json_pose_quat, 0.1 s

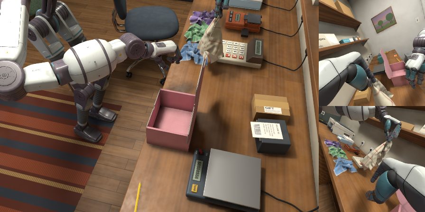R 637 -95 897, 23 26 -94, 63 69 35, 18, tips 22 31 153, 23 84 155, 8 54 92. L 768 65 1089, 7 -44 -89, -47 78 -42, 0, tips 10 -54 150, 27 -56 152, 9 -56 78. Base. Camera 1004 -1024 1743, -28 60 -75, 91 42 0
{"right": {"position": [0.637, -0.095, 0.897], "rotation": [0.061, 0.356, 0.917, 0.167], "gripper": 0.018, "thumb": [0.022, 0.031, 0.153], "index": [0.023, 0.084, 0.155], "middle": [0.008, 0.054, 0.092]}, "left": {"position": [0.768, 0.065, 1.089], "rotation": [0.022, 0.244, -0.942, 0.230], "gripper": 0.000, "thumb": [0.010, -0.054, 0.150], "index": [0.027, -0.056, 0.152], "middle": [0.009, -0.056, 0.078]}, "base": [0.000, 0.000, 0.000]}

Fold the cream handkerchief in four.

{"right": {"position": [0.641, -0.090, 0.907], "rotation": [0.101, 0.302, 0.936, 0.146], "thumb": [0.022, 0.032, 0.153], "index": [0.022, 0.085, 0.155], "middle": [0.008, 0.054, 0.093]}, "left": {"position": [0.768, 0.066, 1.089], "thumb": [0.024, -0.069, 0.146], "index": [0.029, -0.043, 0.146]}}
